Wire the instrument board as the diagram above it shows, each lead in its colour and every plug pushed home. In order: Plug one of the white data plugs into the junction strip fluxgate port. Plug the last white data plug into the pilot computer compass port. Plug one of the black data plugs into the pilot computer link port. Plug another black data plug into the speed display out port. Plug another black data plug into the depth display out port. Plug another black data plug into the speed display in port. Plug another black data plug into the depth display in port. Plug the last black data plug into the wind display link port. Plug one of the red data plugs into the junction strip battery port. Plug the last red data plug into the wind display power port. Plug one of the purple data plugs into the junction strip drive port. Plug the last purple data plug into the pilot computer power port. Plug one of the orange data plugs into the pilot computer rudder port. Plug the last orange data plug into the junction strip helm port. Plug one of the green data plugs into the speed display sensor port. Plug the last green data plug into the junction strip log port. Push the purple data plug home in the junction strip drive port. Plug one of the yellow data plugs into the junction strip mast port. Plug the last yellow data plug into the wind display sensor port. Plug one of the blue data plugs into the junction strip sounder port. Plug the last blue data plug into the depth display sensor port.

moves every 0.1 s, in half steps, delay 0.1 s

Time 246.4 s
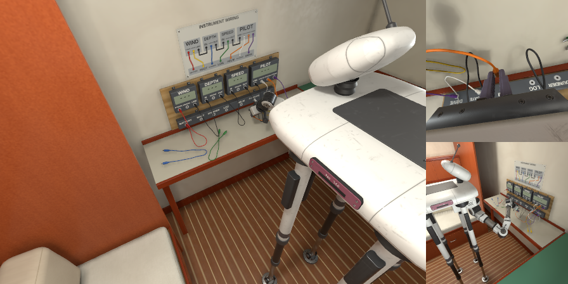C543 R536709528474579555410500457011e627701463

R462502581e456482541
R469502567e462484533
R476500551
R487500527
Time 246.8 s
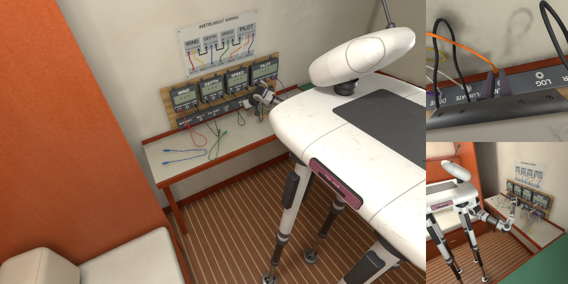C543 R528710545474579555410500457011e618696472

R496500509
hold
hold
R497494512502500501500
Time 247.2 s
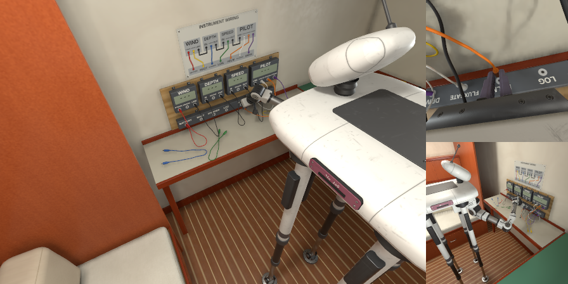C543 R526710549473579556410500457011e615696474

R492490523504502502500
R489494524
R490500522
R491502520
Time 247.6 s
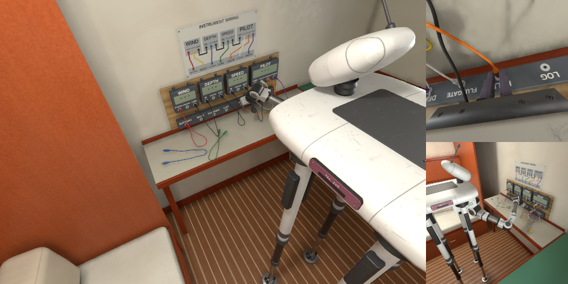C543 R525708552473578557409500458011e614695475

R492502521
R491504524
R489506528
R491504524
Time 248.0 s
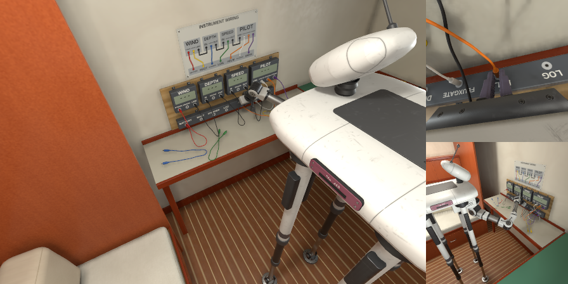C543 R524709555474579556409500458012e611694477

R492504521
hold
hold
R498502510
R501500503505500503513
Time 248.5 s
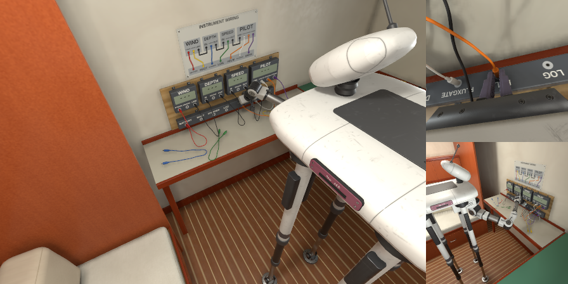C543 R523709555474579555409500458011e610694478

hold
R499500502
R499500502
R502498496
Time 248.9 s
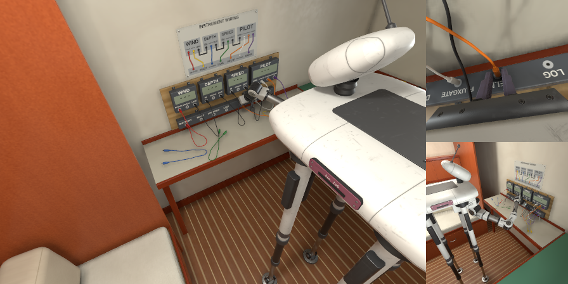C543 R523708556473578557409500458024e611695477

R508482484e515490496
R515468467e526484492
R528466445
R538474423
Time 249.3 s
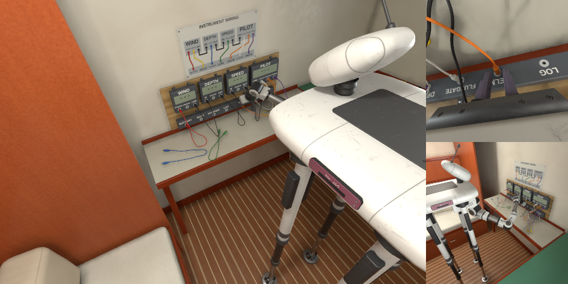C543 R524706553473577557409500458024e614693476

R545486409
R548494403e556520451
R547500400e558518448
R542502401498502499500
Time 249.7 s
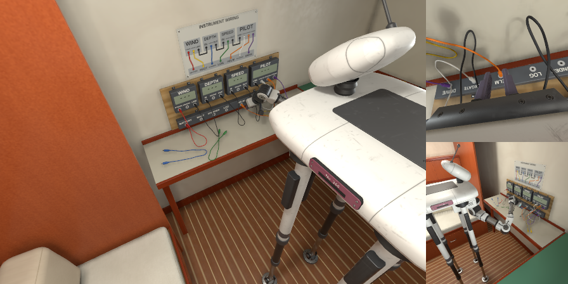C543 R533701536473577558409500458024e624696468

R521504399496514498500
R492508404495526497500e488498512
R454510419492540498500e455450563
R428512433492550498500e417408600
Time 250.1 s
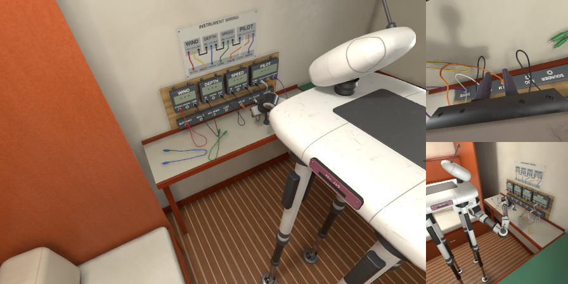C543 R538702513479578559406500466024e629699463

R414512439493552497500e386390610
R413512441492550498500e364398593
R413512441491550500500e351408572
R413512441491552500500e349412553
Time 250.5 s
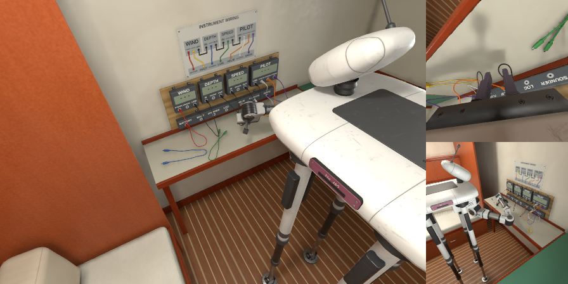C543 R522705500501582558400500502024e607678483

R413512441492554503500
R413512446492552503500
R414510477494546504500e381420499
R419510517494536504500e410406489
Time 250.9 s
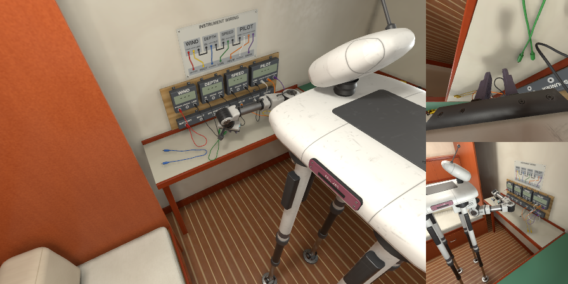C543 R503707487521585548408500539024e575663491

R438512557496520503500e443416484
R459520578e474434485
R485532570501500503500e494470493
R503538546e508504502
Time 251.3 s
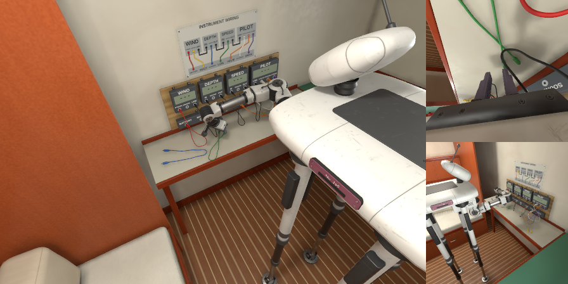C543 R489710496528586542416501555024e560646488

R507528523
hold
hold
hold
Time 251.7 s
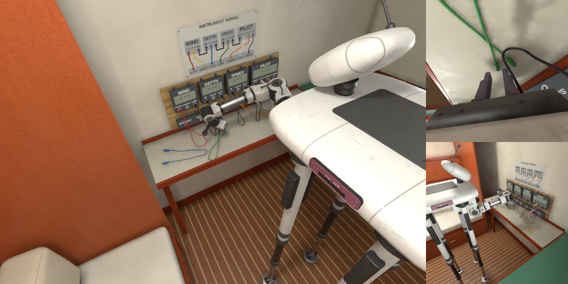C543 R489715502527586542416500554024e561646489

hold
R506518507500502500500
R511532514500504500500
R514536518
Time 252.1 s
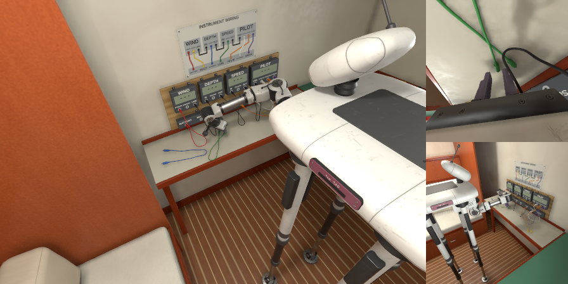C543 R490718503528586542417500555024e561647489

R512530517500502500500
R509526513
R506522510
R502512505
